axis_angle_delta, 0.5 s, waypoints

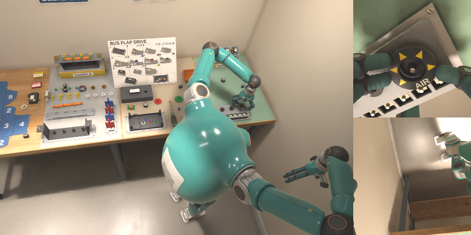R 291 -301 245, 0 0 -100, -93 36 0, 126, tips 0 -75 146, 12 74 147, -12 74 147. L 398 231 49, -1 0 -100, 62 -78 0, 46, tips 0 33 131, 12 -30 130, -12 -30 130. Base. Camera -441 -333 1217, 30 46 -83, 89 -44 8

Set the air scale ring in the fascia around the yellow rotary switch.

right position: 0.0 0.0 0.0
left position: 0.0 0.0 -0.7; gripper: 3.1; thumb: 0.0 -0.3 -0.1; index: 0.0 0.3 -0.1; middle: 0.0 0.3 -0.1
base: 0.0 0.0 0.0
